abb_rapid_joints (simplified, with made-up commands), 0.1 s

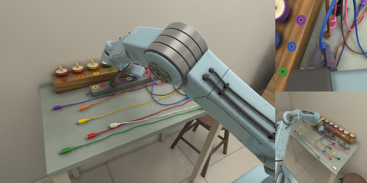R joints -41 53 -38 75 -28 58 70, 703 117 836, 33 -56 -76, -86 -51 0, 11. Torso joints 373. Base. Camera 91 419 1244, 71 -38 -60, -45 -89 2
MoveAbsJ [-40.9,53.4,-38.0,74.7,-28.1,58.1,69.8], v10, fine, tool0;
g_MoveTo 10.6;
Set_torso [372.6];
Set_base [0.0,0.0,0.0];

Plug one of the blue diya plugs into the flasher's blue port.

MoveAbsJ [-40.7,53.3,-37.8,74.6,-28.1,58.6,69.4], v10, fine, tool0;
g_MoveTo 0.0;
Set_base [-0.2,0.0,0.0];
